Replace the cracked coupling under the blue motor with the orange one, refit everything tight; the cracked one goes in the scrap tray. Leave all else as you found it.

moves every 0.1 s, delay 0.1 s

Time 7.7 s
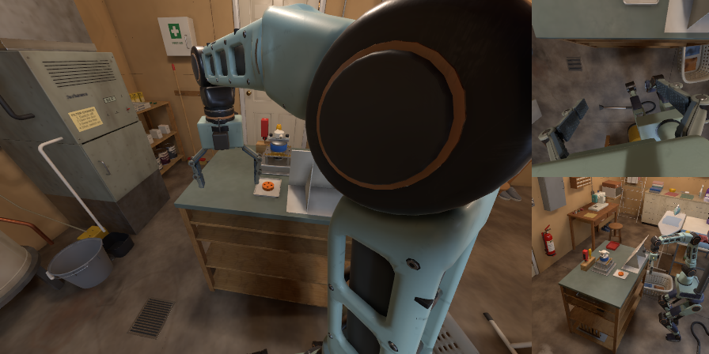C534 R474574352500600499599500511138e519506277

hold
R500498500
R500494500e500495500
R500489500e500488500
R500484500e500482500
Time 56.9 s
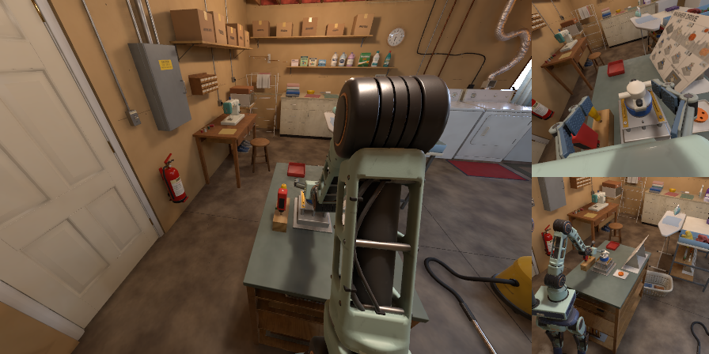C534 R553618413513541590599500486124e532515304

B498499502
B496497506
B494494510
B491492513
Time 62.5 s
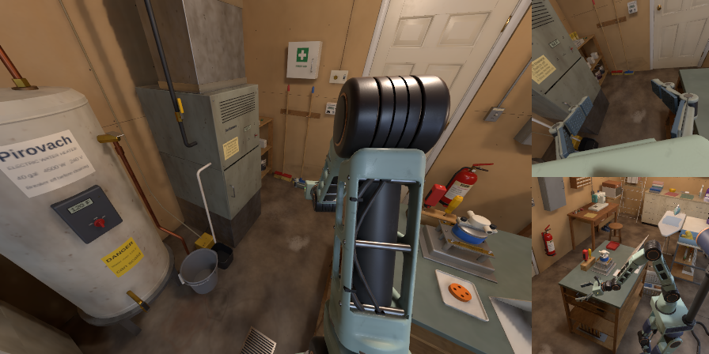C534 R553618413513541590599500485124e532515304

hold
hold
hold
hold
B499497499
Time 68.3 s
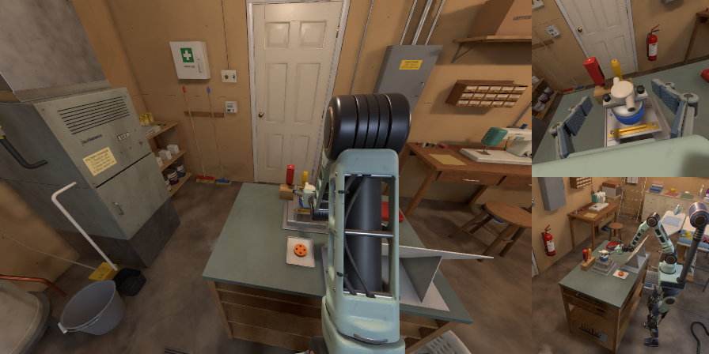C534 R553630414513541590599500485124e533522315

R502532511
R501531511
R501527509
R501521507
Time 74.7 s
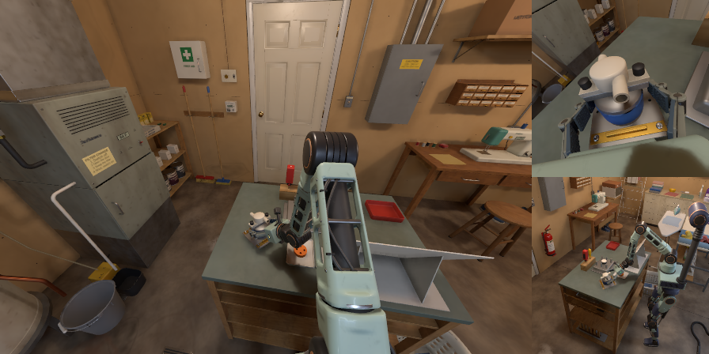C534 R495671394453560564581500559115e531542333

R500501495
hold
hold
hold
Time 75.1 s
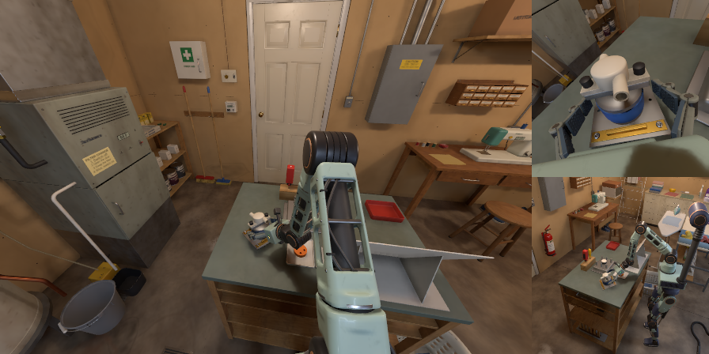C534 R494670394453560564581500559124e531541334

hold
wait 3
R500501500
R500502501
R500501501
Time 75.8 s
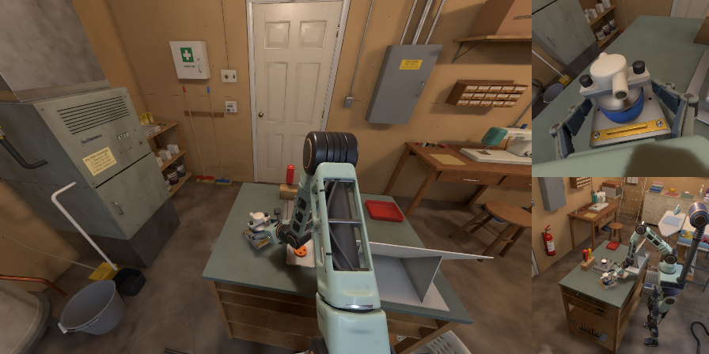C534 R494671394453561564581501559124e531542334

hold
hold
R498486502
R496470505
R495457506
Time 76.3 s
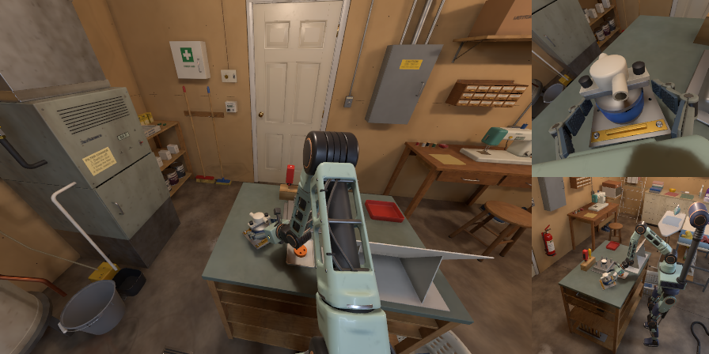C534 R494669394452560564581501559124e531540332

R494451508500499499460
R497455508499500494460
R501462508499501488460
R506472507498502480460
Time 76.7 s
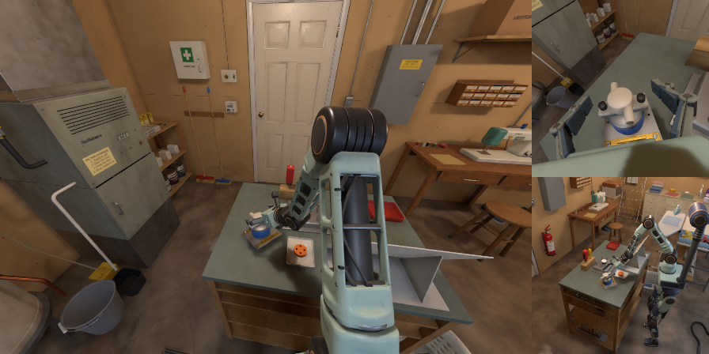C534 R492650398455563564581498559119e530525318

R513481507496504473465
R517488506495504473500
R519491506495504474500
R520495507494505474500
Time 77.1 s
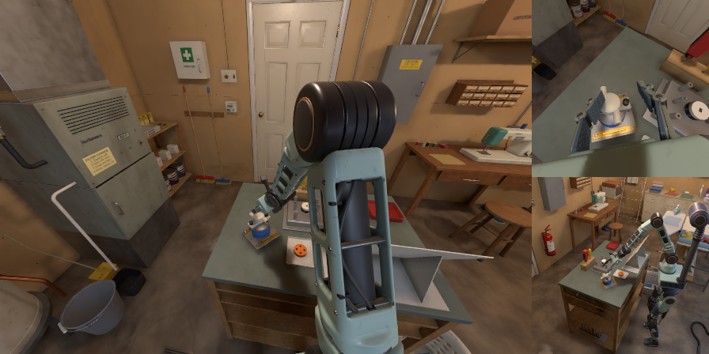C534 R497640400482577561578473557072e519516305

R518496508493505472500
R520498509492506470500e451518502
R524499510490507470500e460524512
R531501512488506471500
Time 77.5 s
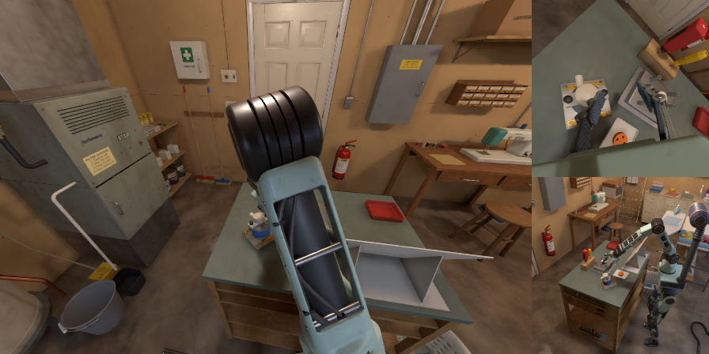C534 R506638403518584552566451556072e499520302

R535504513485505473500
R542507516482503480500
R549509518479499490500
R550510518478493501500
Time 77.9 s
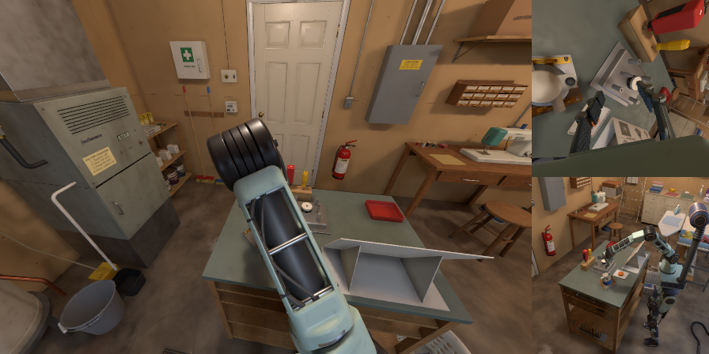C534 R521639409552580530549443565072e492533316

R545509517480488511500
R539507515483484517500
R535507514485482520500
R530506512488481522500
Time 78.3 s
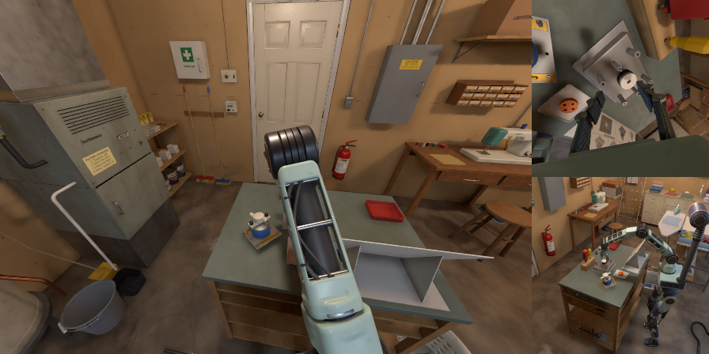C534 R540643416539591511542472586072e514539330

R527505512490481523500
R523506509493483519500
R516511506496487514500
R507511504498493508500
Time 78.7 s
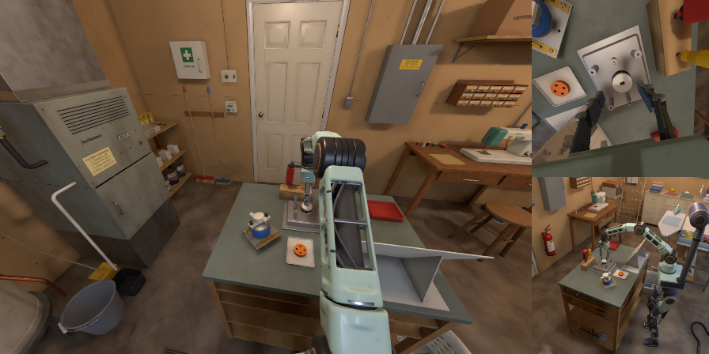C534 R552645420507600501521497598072e539547337

R502506502
hold
hold
hold
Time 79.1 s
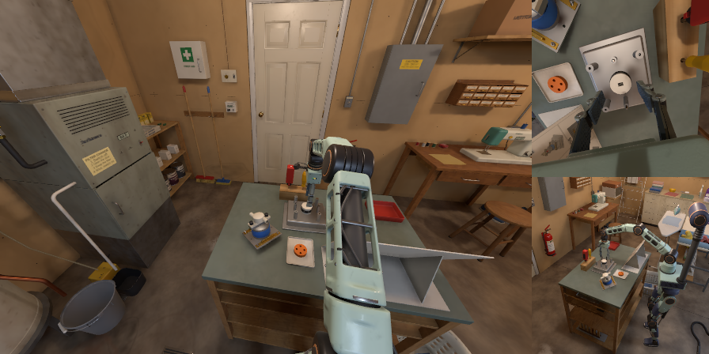C534 R554648421500600499515501599072e545552339

R499509500
R498517501
R498519501
R499516501500500499500
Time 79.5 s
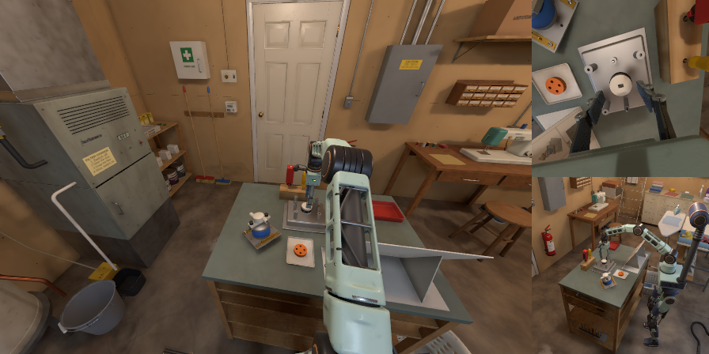C534 R554652422500600500515500599072e544553339

R499514500
R499513499
R500508500
hold
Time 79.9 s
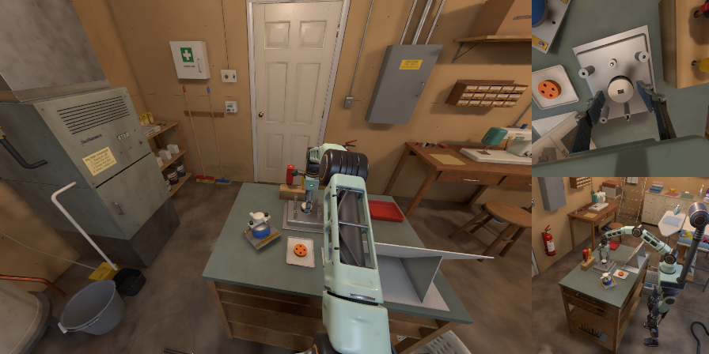C534 R553659422501600499515500599072e544556341

hold
R500500500500500500460
R500500500500500500460
R500500500500500500460
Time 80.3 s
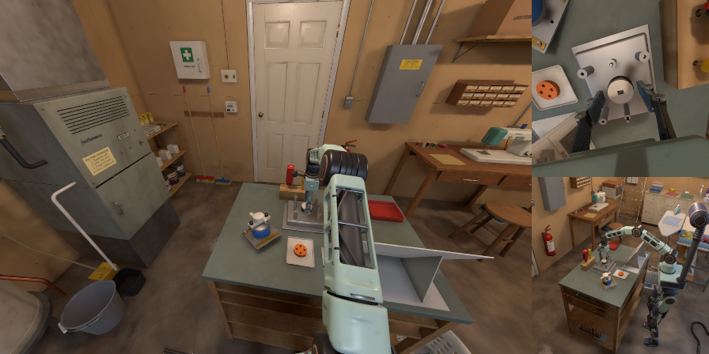C534 R553659422501600500515500599071e544556341

R500500500500500500460
R500500500500500500490
R500500500500500500490
R500499500500500500490
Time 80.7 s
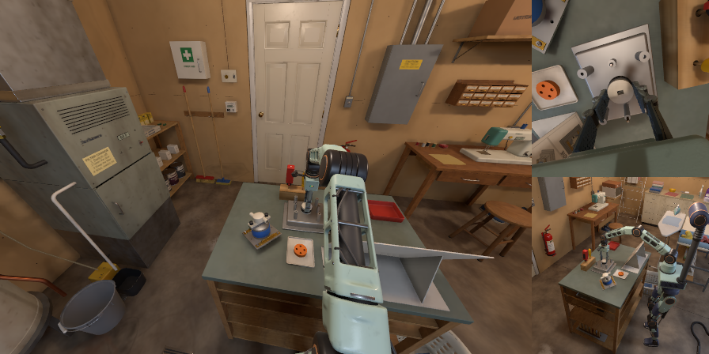C534 R553659422501600500515500599053e544556341

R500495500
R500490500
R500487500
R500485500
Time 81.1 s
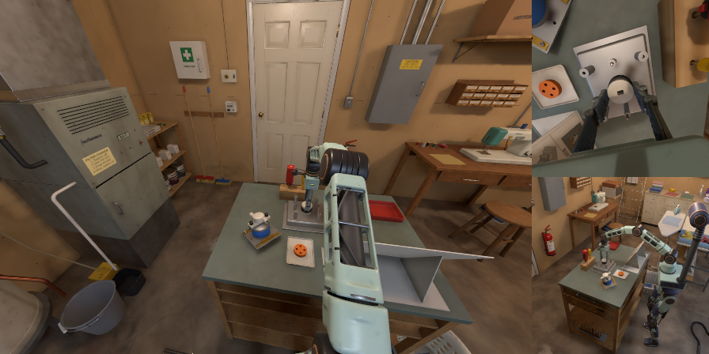C534 R553656422501600500515500599053e544555341

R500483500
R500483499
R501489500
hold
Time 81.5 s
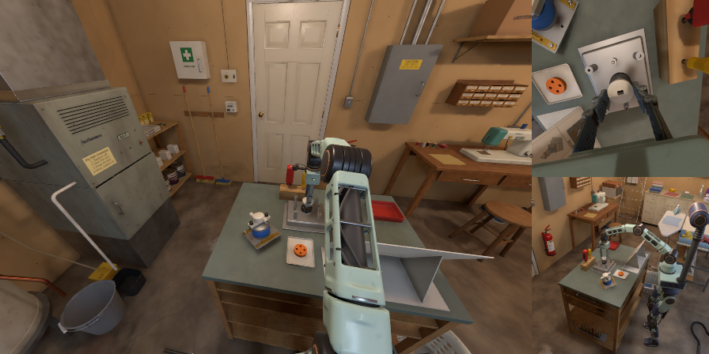C534 R553649422501600500515500599054e544552339

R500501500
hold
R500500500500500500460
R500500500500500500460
